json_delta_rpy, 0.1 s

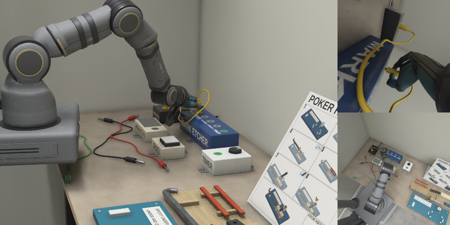R 563 359 80, 88 21 -43, -17 98 12, 2, tips 13 28 89, 16 48 91, 5 38 53. Base. Camera 222 -1377 558, 13 95 -27, 99 -13 1

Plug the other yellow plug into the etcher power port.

{"arm": {"position": {"x": 0.1, "y": 0.2, "z": -1.8}, "grip": 0.00}}
